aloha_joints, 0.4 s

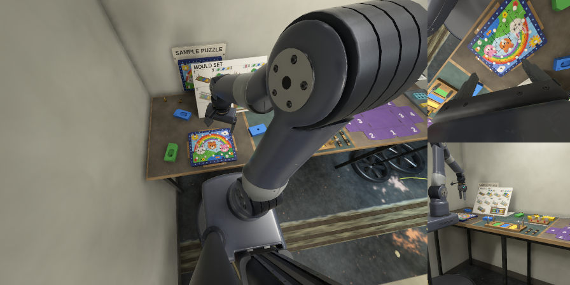R joints -11 14 112 0 54 -143, 379 61 191, 0 -1 -100, 43 90 -1, 100. Torso joints 524. Base. Camera 23 144 732, 46 -7 -88, -15 -99 0
[-0.199, 0.240, 1.960, -0.008, 0.934, -2.490, 0.91, 0.524, 0.000, 0.000, 0.000]

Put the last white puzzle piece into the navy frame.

done
